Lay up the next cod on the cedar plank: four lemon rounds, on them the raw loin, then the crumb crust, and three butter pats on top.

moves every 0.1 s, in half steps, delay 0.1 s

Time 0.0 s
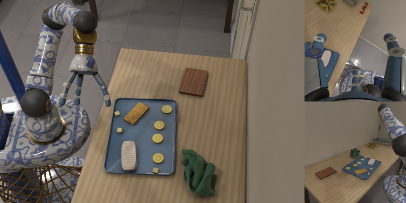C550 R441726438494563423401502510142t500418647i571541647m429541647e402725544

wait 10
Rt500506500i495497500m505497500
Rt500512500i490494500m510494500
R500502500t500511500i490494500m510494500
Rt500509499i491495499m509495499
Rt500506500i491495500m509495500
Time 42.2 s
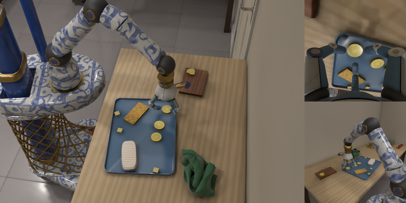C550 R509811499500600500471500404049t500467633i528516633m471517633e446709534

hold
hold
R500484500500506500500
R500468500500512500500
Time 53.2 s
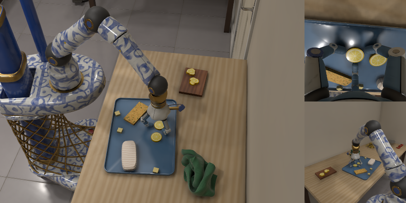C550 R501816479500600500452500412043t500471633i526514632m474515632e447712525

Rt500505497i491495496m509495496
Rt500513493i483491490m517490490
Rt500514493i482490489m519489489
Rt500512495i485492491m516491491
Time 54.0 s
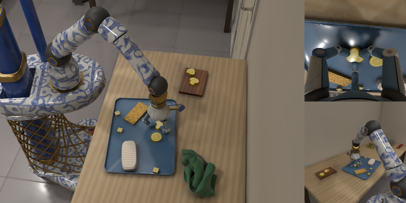C550 R501816479501600500452500412024t500478630i517509628m483509628e447712525

hold
Rt500510495i488494494m513493494
Rt500508497i490495497m510495496
Rt500506497i493496498m508496497
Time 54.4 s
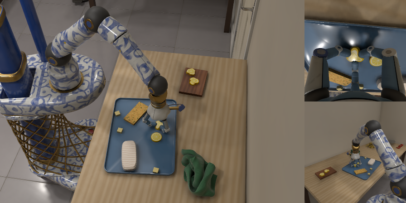C550 R501816479501600500452500412022t500480631i516509629m484509629e447712525

Rt500505499i494497499m506497499
Rt500504499i495498499m505497499
Rt500503499i496498499m504498499
Rt500502500i497499500m503499500
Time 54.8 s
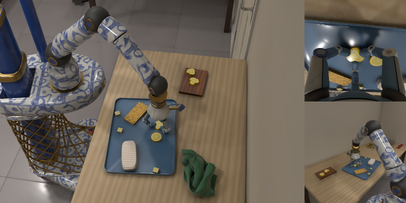C550 R501816479501600500452500412025t500479632i518510631m482510631e447712525

R500506500i498499500m502499500
R500502500
R498498499
R498494499
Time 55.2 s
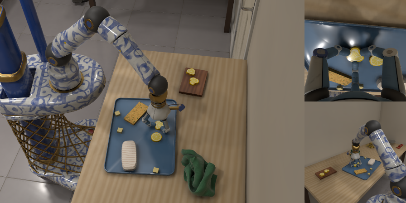C550 R501815479500600500452500412028t500478633i519510632m481511632e447712525

R499486502
R502478505t500502499
R511470515498500495500i498499499m502499499
R519464528494498489500
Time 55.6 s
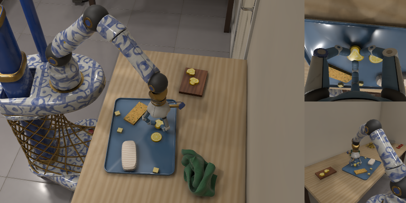C550 R501811480502600500452500412027t500478633i519510633m481511633e445710526

R528464547490494483500t500501499
R539466562488492477500
R550472576488488473500
R555478584488486471500
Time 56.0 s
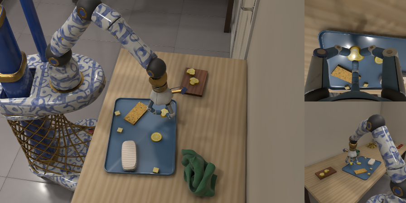C550 R510804492517598492457500410028t500478633i519510633m481511633e439703535

R558484588492484477500i499500500
R561488591497482486500m501499500
R564492590499482493500
R564496590500480496500
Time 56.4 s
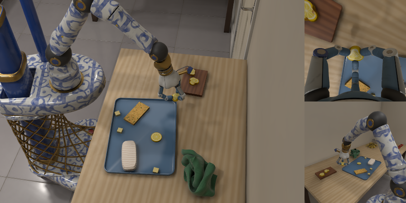C550 R523802511530595491469501405027t500478633i519511633m481511633e438702542

R562500589502480501500t500501500i500500499m500500499e531518515
R562506589502482505500t500499500
R559508581502484510500t500499500m499500500
R535506550
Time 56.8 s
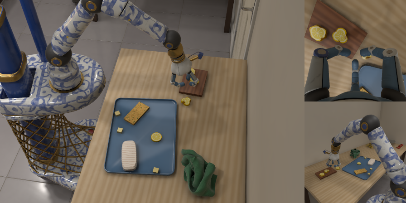C550 R536802529527596496481501402027t500478632i518511632m482511632e446707546

R511502515501496503500
hold
hold
R501488498499498502500t500498500i502501500m498502500
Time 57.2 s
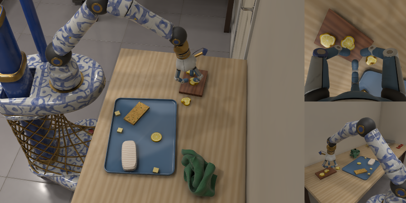C550 R537803531526597497483501401027t500478632i519511632m481510633e448708547

R500474496499496506500t500492500i507504500m493505500
R499470493499490513500t500490501i509505501m491506501
R497472488499484517500
R495474481498476519500
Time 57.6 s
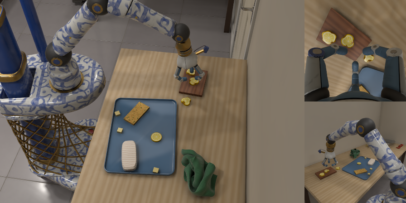C550 R536797530518598498490499401046t500469633i526515633m473516633e449710546

R494474473497470516500
R492482468496466514500
R491488466498466510500
R491498466497464507500
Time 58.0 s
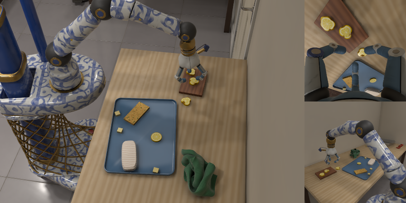C550 R535793524509600499513498401049t500468633i528516633m472516633e452712541

R491504466496464505500
R491508470497464501500
R491512470497464501500
R492518473497464501500
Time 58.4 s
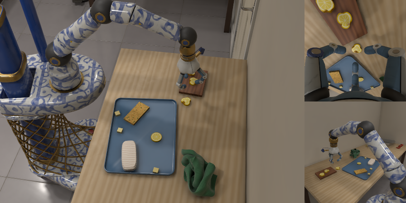C550 R533795517507600499539496408049t500468633i528516633m472516633e452713537

R492524477497464501500
R494528478496464500500
R494530482497464501500
R495534485499464502500
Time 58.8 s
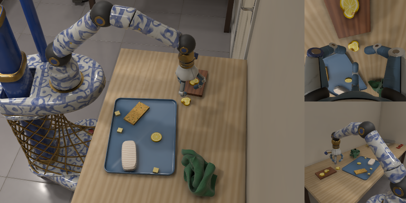C550 R531801513506600498562495422049t500468633i528516633m472516633e452714534

R497536488498464504500
R498536490499470506500
R500536496501474507500
R501534498501480507500
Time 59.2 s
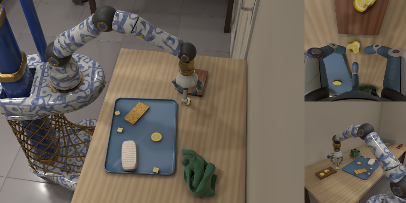C550 R531808511503600500578498438049t500468633i528516633m472516633e455718531

R501528498499488506500
R501516498500494504500
hold
hold
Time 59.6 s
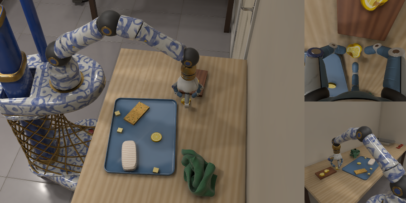C550 R531812510499600500582501443049t500468633i528516633m472516633e457721530

hold
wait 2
R499506502499500497500
R497514501
R497518501
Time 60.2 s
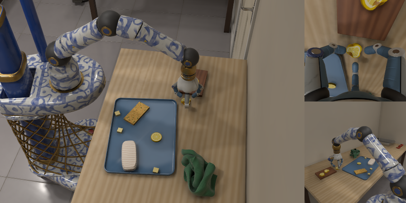C550 R531813511501600500582499443049t500468633i528516633m472516633e457720530

R500518500
R500514500
R500510500
R500506500
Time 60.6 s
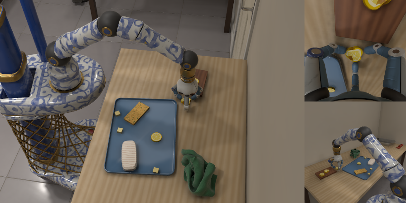C550 R531816511501600500582499443049t500468633i528516633m472516633e458721530

hold
R500502500
hold
Rt500503499i498499499m502499499
R500500500t500508499i493496499m507496499
Rt500511500i490494500m510494500
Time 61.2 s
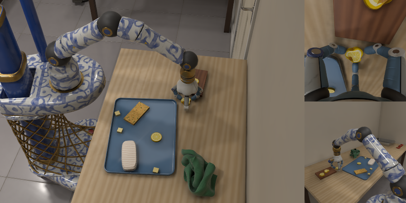C550 R531817511500600500582499443046t500470633i527515633m473516633e458722530

Rt500509500i490494500m510494500
Rt500502499i498499499m503498499
Rt500502498i498499498
hold
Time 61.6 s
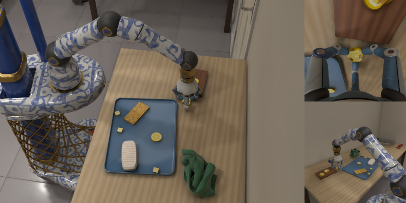C550 R531817511501600500582499443037t500474634i523513634m477514634e458721530

hold
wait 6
R500498500
R500494500
R500490500
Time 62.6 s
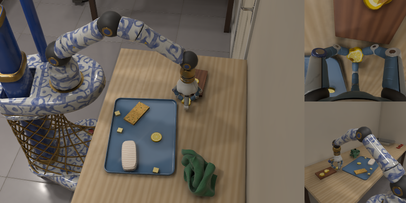C550 R531816511501600500582499443037t500475633i523513633m476514633e458721530

R500486500
R500480500
R501474503501498498500
R504466510500492496500
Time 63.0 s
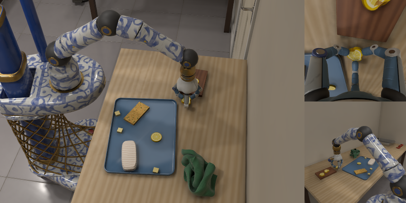C550 R531812511501600500582499443034t500476633i522513633m478513633e457720530

R507462520497484492500
R513462531496476490500
R516468539496472490500
R521474544495468491500
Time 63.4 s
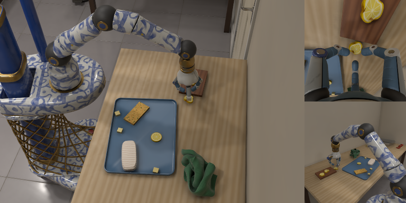C550 R533805517508600498590492457032t500477632i521512632m479512632e453715533

R522482544497466492500i499499500m502499500
R513490530498476495500t500503500i496498500m504498500
Rm504498500
Rt500504500i496498500m504498500
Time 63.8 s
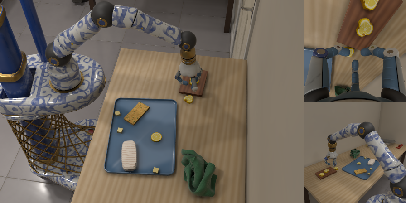C550 R536802523512599498595488472026t500479632i518511632m482511632e452714535

R500500500i497498500m503498500
Rt500499500i500499500m501500500
Rt500499500i499499500m501499500
R502496496t500499500i501500500m499500500
R504486484499502502500t500496501i504503501m496502501
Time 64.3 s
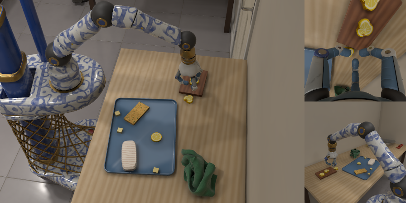C550 R536802523512599498595488472022t500480632i516509632m484509632e452714535

R508486471501506503500t500490501i509506501m490506501
R512498455504512506500t500489501i511507501m489507501
R515520450504518510500t500492500
R514542456503522512500t500496500
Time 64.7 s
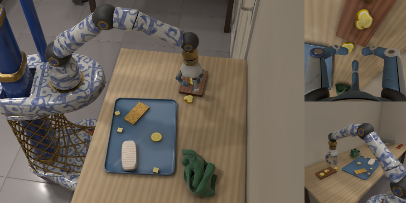C550 R538801516508600499594492466043t500470633i525515633m475515634e457720531

R511554470502522510500
R505554483501516507500
R502546490502512505500
R502534496500508504500
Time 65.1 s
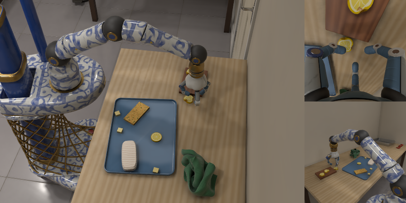C550 R540812510501600500589499454049t500467633i528516634m472516634e463729529

R502522496
R506508492
R509502484
R510502481
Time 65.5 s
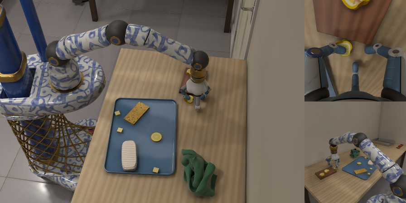C550 R541816509499600500587500451049t500467633i528517634m472517634e465732528

R510502481
R510502481
R512500481t500500501
R512500481
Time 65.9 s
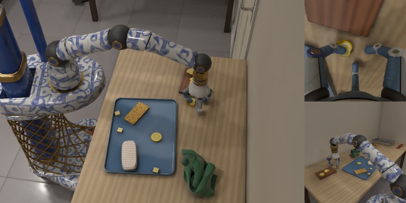C550 R543816505499600500587501451049t500468633i528517634m472517634e467737526

R512502481
R512502481
R509500484
R506496492
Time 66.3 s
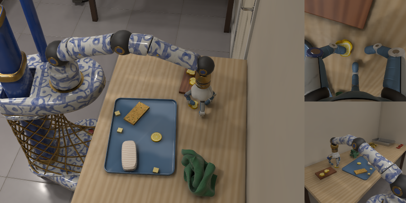C550 R545816501499600500587501451049t500468633i528517634m472517634e469742524

R502490496
R500478500500496500500
R497466501500490500500
R494458504500484500500
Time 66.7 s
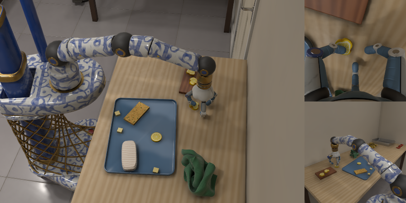C550 R546812500499600500588501453049t500467634i528517634m472517634e468741524

R486460507500480500500
R477470514500476500500
R471486516500474500500
R474510515500476500500
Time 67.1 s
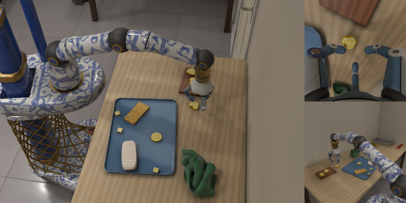C550 R542805502500600500594500467049t500467634i528517634m472517634e464732525

R483528510500480500500
R490534504500486500500
R495528502500492500500
R497516501500496500500
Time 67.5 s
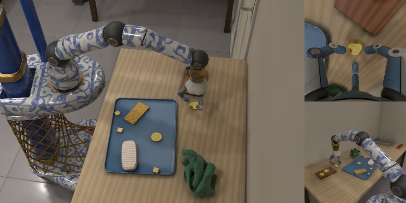C550 R539811504500600500598500480049t500467634i528517634m472517634e462730525

hold
hold
R501506498500512500500
R501512498500522500500
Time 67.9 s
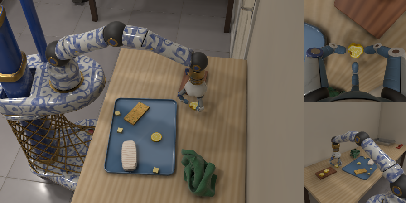C550 R539812504500600500598500480049t500467634i528517634m472517634e463730525

R500518500500516500500
R499518502500506500500
R500516500
R500512500
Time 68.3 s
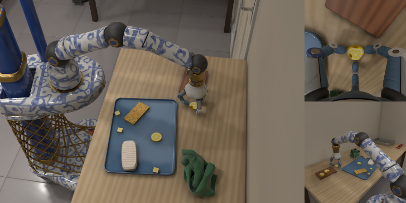C550 R539816504500600500596500471049t500467634i528517634m472517634e463731525

hold
hold
hold
R500500500t500505499i495497499m504497499
R500498500t500511499i491494499m509494499
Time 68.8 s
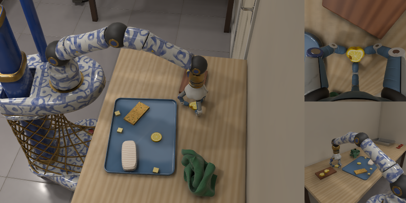C550 R539817504500600500596500471047t500469633i527516633m473516633e463731525

Ri491494499m509494499
Rt500507500i490494500m510494500
R500502500t500503499i498499499m502499499
Rt500503498i498499498
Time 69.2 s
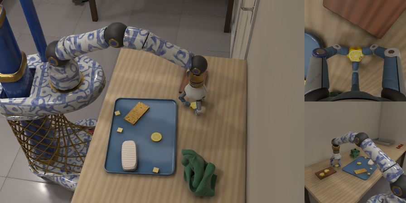C550 R539816504500600500596500471035t500475634i522513635m478513635e463731525

Rt500504498i498498497m502499497
hold
hold
hold
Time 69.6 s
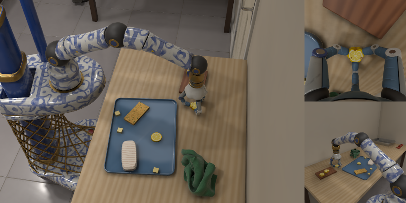C550 R539817504500600500596500471036t500475634i523514633m477514633e463731525

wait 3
R500496500
R500492500
R500490500
R500488500
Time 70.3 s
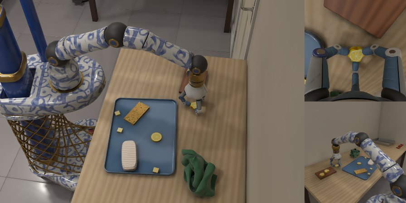C550 R539815504500600500596500471034t500476633i523513633m478513633e463731525

R501482503
R501474507501498498500
R502464516499494493500
R502464520497492492500t500503500i496498500m503498500
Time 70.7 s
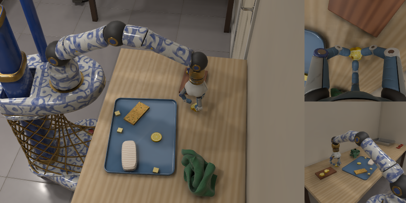C550 R539810505502600500596498473030t500479632i521512632m480512632e461728526

R503480514498494495500t500504500
R501496503i496498501m503498501
Rt500502500i497498500m504498500
Rt500499500i499500500m501500500
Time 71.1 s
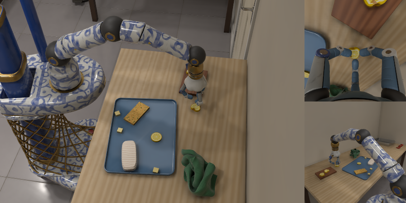C550 R540808507504600499597496475021t500482633i516509633m483510632e460725527

Rt500497500i501501500m499500500
R499504497t500492500i506504500m493503500
R499508493501500503500t500487500i511506500m489506500
R499512491500500504500t500489501i510506501m490506501
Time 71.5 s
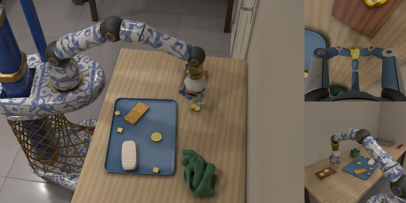C550 R539809507504600499597496475034t500474633i521512633m478512632e461726527

R499514491500500504500
R497514492500500504500
R498512490501500503500
R499510493501500503500i501500500
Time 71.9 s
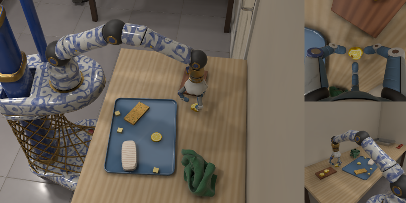C550 R539811505501600499597499475048t500468634i528516633m472516633e462729526

hold
hold
hold
R504500495500494500500
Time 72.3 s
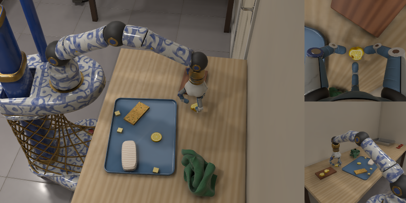C550 R539812504500600500597500475049t500468634i528516633m472516633e463730525

R507504490500488500500
R507508488500484500500
R507512490500484500500
R505514493
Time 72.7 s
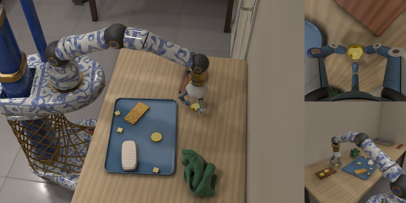C550 R540813502500600500599500485049t500468634i528516633m472516633e464733524

R501516498
R500514500
R500512500
hold
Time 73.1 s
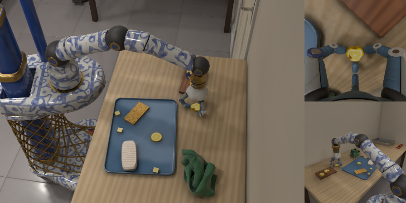C550 R541817502500600500599500486049t500468634i528516633m472516633e465734524

R500502500
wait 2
Rt500504499i496498499m504498499
hold
R500500500
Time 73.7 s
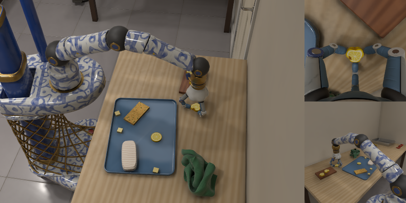C550 R541817502500600500599500486043t500471633i526515633m474515633e465734523

Ri496498500m504497500
Ri496498500
Rt500505500
Rt500507497i494496496m506497496
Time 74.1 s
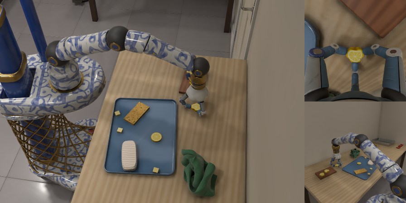C550 R541817502500600500599500486039t500472633i524514633m476513633e465734524

Rt500512495i487492492m513493492
Rt500515492i482489488m518490488
Ri484491490
Rt500511495i486492492m514492492
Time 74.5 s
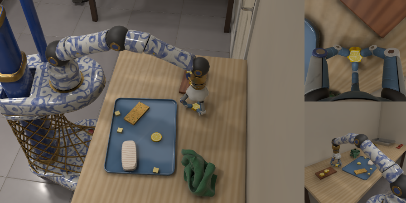C550 R541816502500600500599500486025t500479630i518510629m483510629e465734524

R500506500t500508497i490495496m510494496
Rt500505499i495497499m506497499
Rt500504499i498499501m503498500
Rt500504499i499500502m502498500
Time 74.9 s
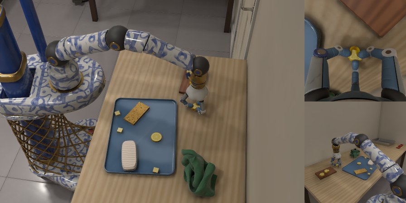C550 R541816502500600500599500486023t500479631i516509628m483510630e464734524

Rt500503499i499500502m502498500
Rt500503500i498499501m502499500
Rt500502500i498499500
Rm503499499
